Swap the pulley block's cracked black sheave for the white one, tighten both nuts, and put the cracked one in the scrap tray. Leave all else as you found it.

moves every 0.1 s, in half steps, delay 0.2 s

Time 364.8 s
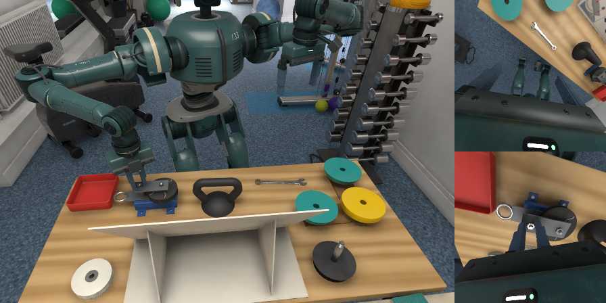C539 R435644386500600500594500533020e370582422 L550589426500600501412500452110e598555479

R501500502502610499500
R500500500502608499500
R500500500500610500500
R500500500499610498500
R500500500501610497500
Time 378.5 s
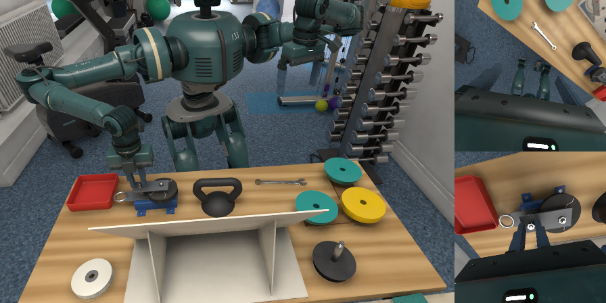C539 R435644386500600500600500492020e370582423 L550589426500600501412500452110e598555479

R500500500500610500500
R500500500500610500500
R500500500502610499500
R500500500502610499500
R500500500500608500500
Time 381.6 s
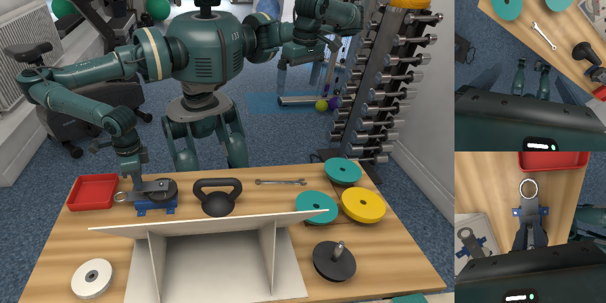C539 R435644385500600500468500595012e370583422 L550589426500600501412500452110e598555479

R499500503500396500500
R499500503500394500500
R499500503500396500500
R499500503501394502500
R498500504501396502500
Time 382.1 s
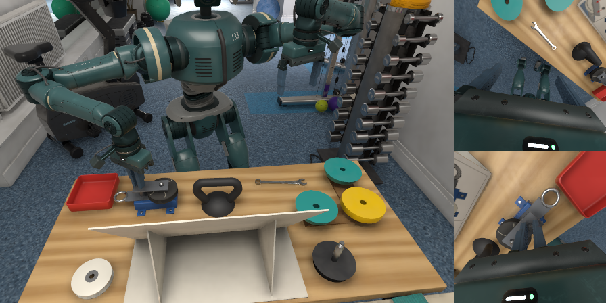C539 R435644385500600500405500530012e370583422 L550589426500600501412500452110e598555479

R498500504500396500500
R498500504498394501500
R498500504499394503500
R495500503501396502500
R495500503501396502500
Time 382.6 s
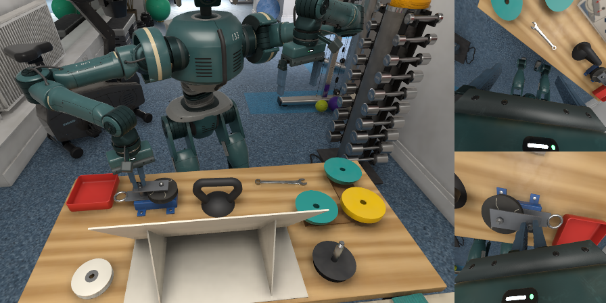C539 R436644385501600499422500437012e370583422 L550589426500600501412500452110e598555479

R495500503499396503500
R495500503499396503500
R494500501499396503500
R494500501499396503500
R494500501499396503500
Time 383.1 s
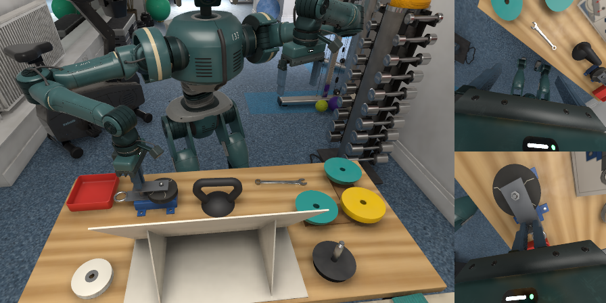C539 R436644386501600500509500400012e370583422 L550589426500600501412500452110e598555479

R496500500499396503500
R495500498499394503500
R495498498498396501500
R495498498498396501500
R495498498497396502500
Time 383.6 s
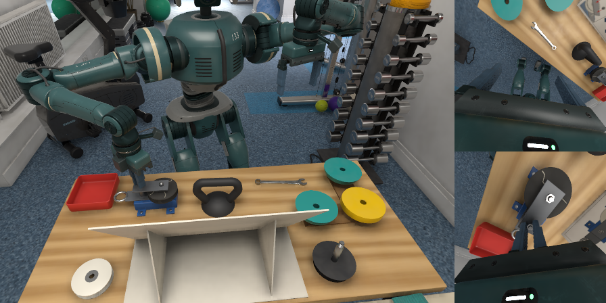C539 R435643386500600501588500452012e370583422 L550589426500600501412500452110e598555479

R496498498497396502500
R496498498499394503500
R499500498499400503500
R499500498498418501500
R499498498500440500500
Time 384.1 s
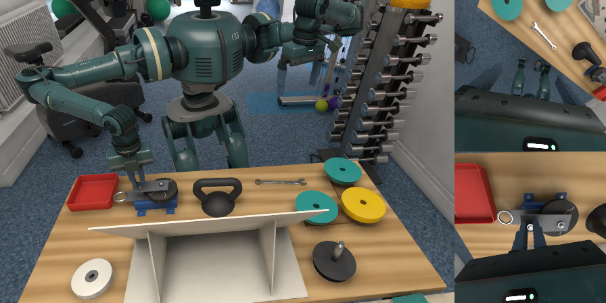C539 R435643386500600501588500547012e370583422 L550589426500600501412500452110e598555479

R500494500500468500500
R500488500
R500486500
R500486500500500500500
hold
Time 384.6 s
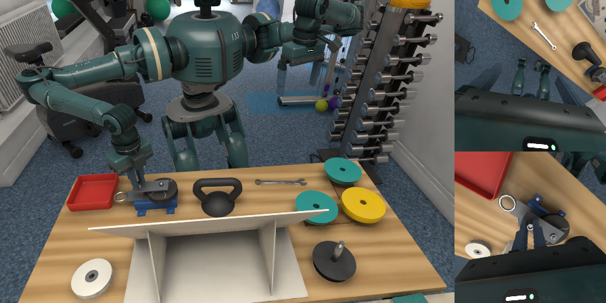C539 R435642386500600500565500576012e370583422 L550589426500600501412500452110e598555479

hold
R500500500
hold
R499498498
R496492493500502500500
R489486485500508500500
R476490461500518500500
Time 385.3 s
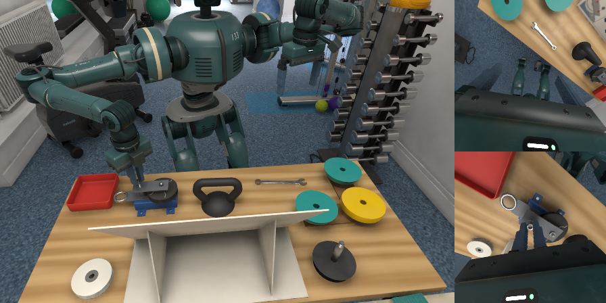C539 R435640385500600500565500576012e370582422 L550589426500600501412500452110e598555479

R461496435500528500500
R451502418499536498500
R450512416497536499500e507518489
R464544440498526501500e509520488
R482578469498514501500
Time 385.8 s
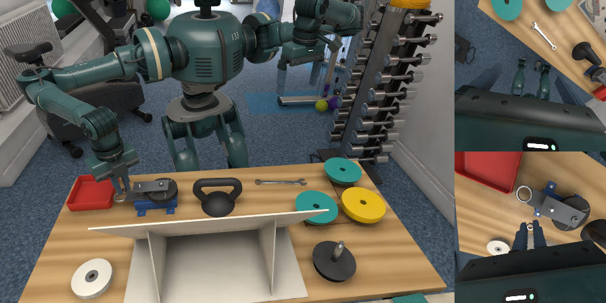C539 R425639370501600500581499559012e371585421 L550589426500600501412500452110e598555479

R493590488498506501500
R498584497
R500560500
R500538500
R500522500
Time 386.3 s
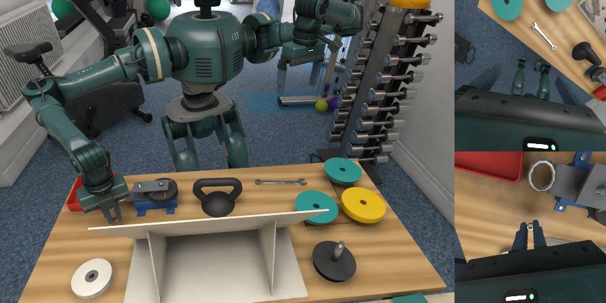C539 R422658364500600500586500551012e373591419 L550589426500600501412500452110e598555479

R501516502
hold
R500502500
hold
hold
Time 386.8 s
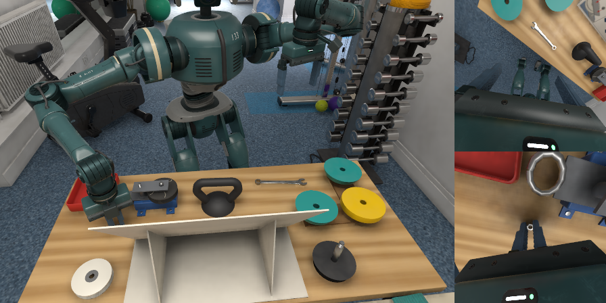C539 R422663364500600500586500551012e373593419 L550589426500600501412500452110e598555479

R500502500500500500514
R500502500500500500512
hold
hold
R500492500
R500480500
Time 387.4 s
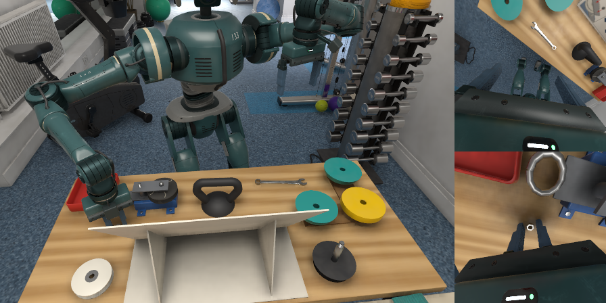C539 R422663364500600500586500551024e373593419 L550589426500600501412500452110e598555479

R500460500
R500436500
R503420501500512500500
R507418508502534499500
R513430511502562499500
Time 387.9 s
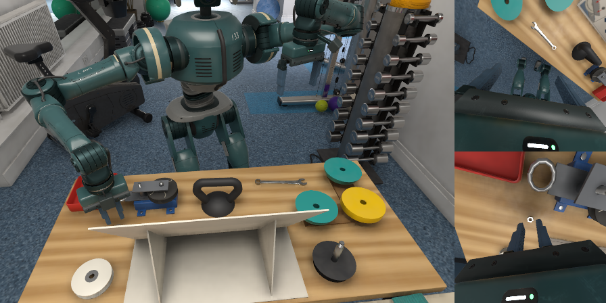C539 R422650364500600499588500548024e372588420 L550589426500600501412500452110e598555479

R520452514502588499500
R524474518502604499500
R524486518502610499500
R523492519502610499505
R524496521502612499500
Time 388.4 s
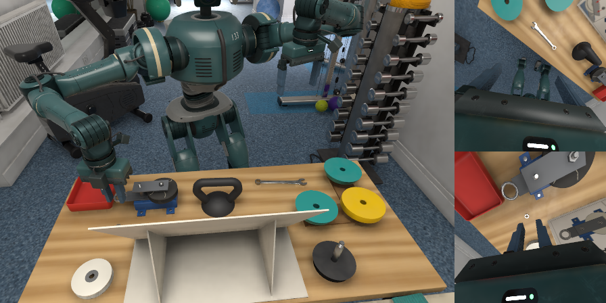C539 R427638368500600500595500468024e372587419 L550589426500600501412500452110e598555479

R524498518502612499500
R524500518502612499497
R524500518502612499500
R525500520500614500500
R525500520500612500500
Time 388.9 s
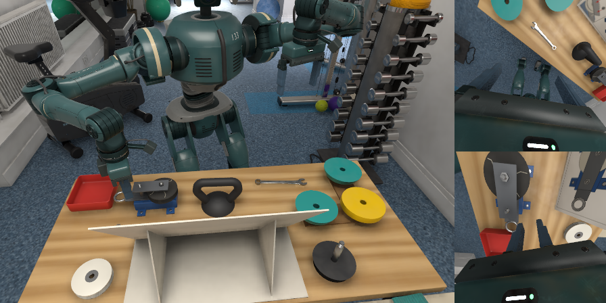C539 R434637373500600500518500402026e374590418 L550589426500600501412500452110e598555479

R523500519502610499500
R523500519502610499500
R524500518502612499505
R524500518500612500500
R524500518500612500500
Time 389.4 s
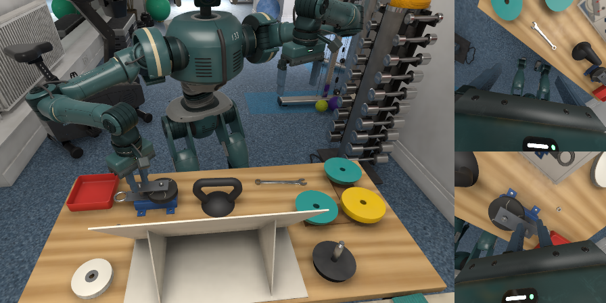C539 R440637379500600500423500436030e376594416 L550589426500600501412500452110e598555479

R525500520502612499500
R524500521502612499500
R523500519502612499500
R524500518502612499503
R521502516500598500500
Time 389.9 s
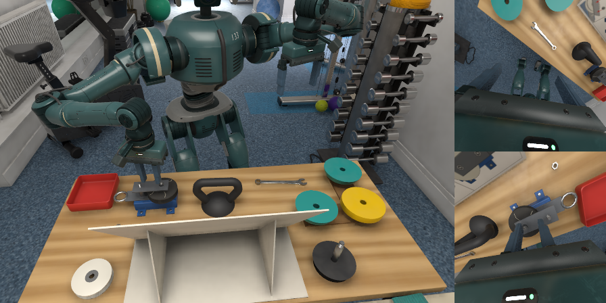C539 R447637384500600500407500536031e380598413 L550589426500600501412500452110e598555479

R517502513500576500500
R509500508502546499495
R504500502502518499500
hold
R500500500500500500500
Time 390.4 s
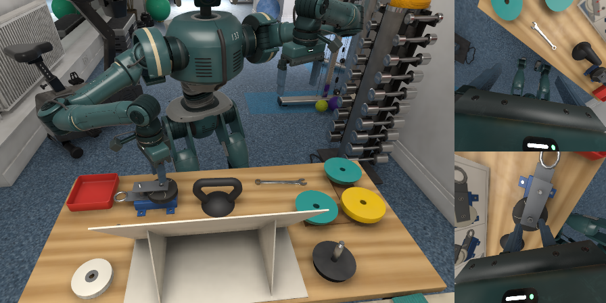C539 R450637387500600500443500582029e382602412 L550589426500600501412500452110e598555479

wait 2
R500510500500500500496
R500520500500500500492
R500524500
R499526498
R499522498
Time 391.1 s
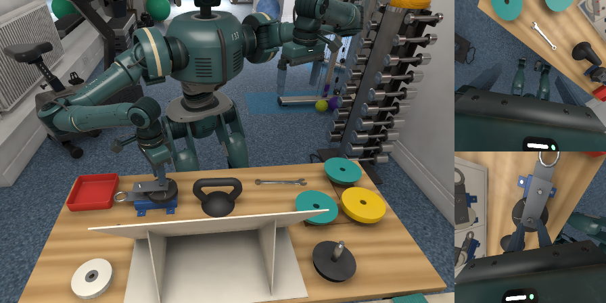C539 R450640387500600500443500582021e382602412 L550589426500600501412500452110e598555479

R500516500
R500508500500502500500
hold
hold
R500500500498500501479
